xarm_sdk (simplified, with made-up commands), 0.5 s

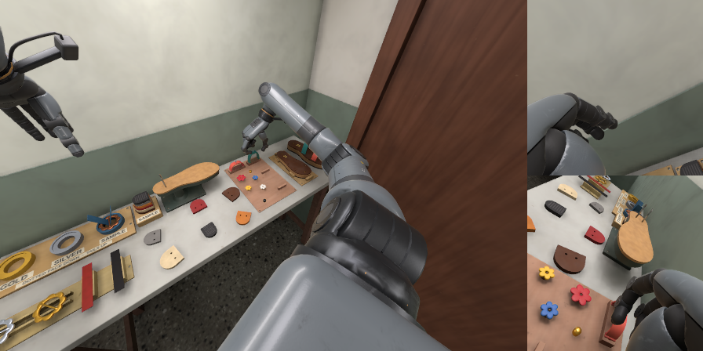R 520 -509 88, -1 1 -100, 42 91 1, 32, tips 17 8 119, 26 70 109, 6 44 75, -13 40 67. L 603 -52 340, 0 0 -100, -100 0 0, 96, tips 17 13 122, 29 -106 123, 6 -107 125, -18 -107 121. Camera 102 -64 538, 46 -55 -69, -77 -64 0
right.set_servo_cartesian([520.4, -509.4, 87.8, 179.5, -0.6, 155.0])
right.set_gripper_position(287)
right.move_thumb(17.1, 8.0, 119.3)
right.move_index(26.1, 69.9, 109.2)
right.move_middle(5.6, 43.7, 75.0)
right.move_ring(-13.1, 40.3, 66.7)
left.set_servo_cartesian([602.9, -52.4, 339.7, -180.0, 0.1, -90.0])
left.set_gripper_position(850)
left.move_thumb(16.8, 12.6, 122.0)
left.move_index(29.1, -106.0, 123.5)
left.move_middle(5.6, -106.9, 124.6)
left.move_ring(-18.0, -107.0, 121.0)

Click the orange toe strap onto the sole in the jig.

right.set_servo_cartesian([573.9, -445.8, 80.9, 178.4, 0.0, 151.4])
right.set_gripper_position(73)
right.move_thumb(17.1, 29.2, 108.0)
right.move_index(25.3, 62.7, 108.8)
right.move_middle(5.6, 43.5, 75.3)
right.move_ring(-13.3, 40.7, 65.8)
left.set_servo_cartesian([603.1, -52.2, 339.6, -180.0, 0.0, -90.0])
